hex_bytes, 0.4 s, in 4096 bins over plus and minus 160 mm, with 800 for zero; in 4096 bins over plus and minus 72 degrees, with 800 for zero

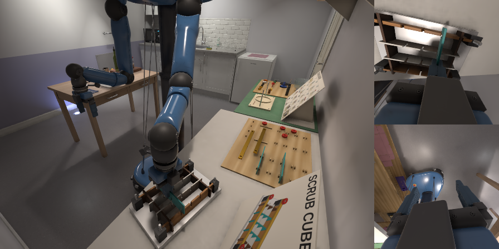R -538 448 840, 0 100 0, -90 0 44, 94. L -60 487 366, 0 100 0, -72 0 -69, 3. Base. Camera 1400, 1 53 85, 100 -1 0

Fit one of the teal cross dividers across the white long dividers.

800800800800800800000804804848800800800FF1800800800
